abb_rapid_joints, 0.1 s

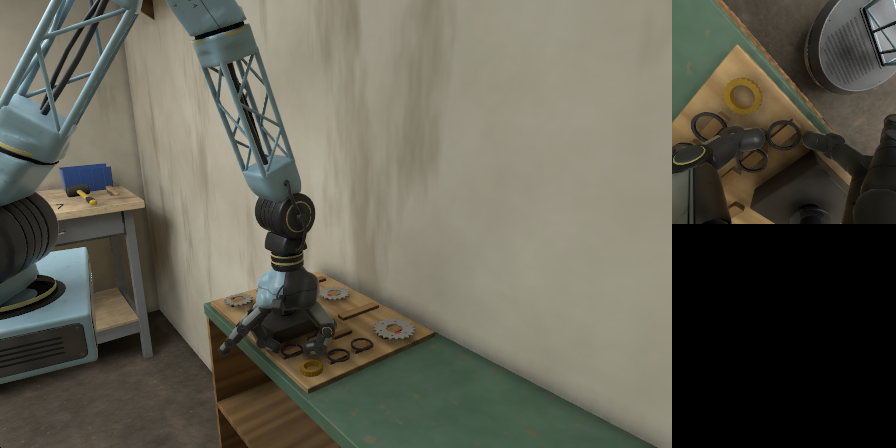R joints 26 29 17 135 -26 19 -129, 499 -85 20, 0 0 -100, -80 60 0, 45, tips 0 -35 158, 30 125 157, 0 33 160, -30 124 157. Torso joints 543. Camera 205 -837 505, 45 85 -28, 88 -47 -2
MoveAbsJ [25.9,28.8,16.8,135.2,-26.0,18.8,-129.1], vmax, fine, tool0;
g_MoveTo 44.8;
Set_thumb [0.0,-35.1,157.5];
Set_index [30.3,125.0,156.6];
Set_middle [0.0,32.9,160.4];
Set_ring [-30.3,124.5,156.8];
Set_torso [543.3];

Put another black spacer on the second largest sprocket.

MoveAbsJ [25.8,28.8,16.8,135.1,-26.1,18.7,-129.0], vmax, fine, tool0;
g_MoveTo 40.9;
Set_thumb [0.0,-31.1,158.5];
Set_index [30.3,124.4,156.9];
Set_middle [0.0,30.9,160.4];
Set_ring [-30.3,125.4,157.0];
